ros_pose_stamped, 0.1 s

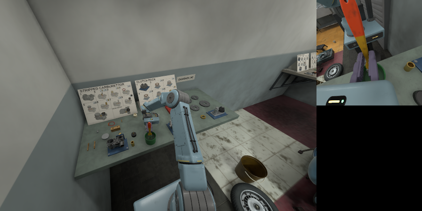R 462 36 929, -95 24 -19, 25 97 0, 11. Camera 21 151 1467, 74 -31 -60, -38 -92 0
pose: {position: {x: 0.4624, y: 0.0359, z: 0.9290}, orientation: {x: -0.095, y: -0.764, z: -0.079, w: 0.633}}
gripper: {position: 0.0115}

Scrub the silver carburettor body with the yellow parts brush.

pose: {position: {x: 0.4614, y: 0.0362, z: 0.9600}, orientation: {x: -0.098, y: -0.764, z: -0.082, w: 0.633}}
gripper: {position: 0.0000}
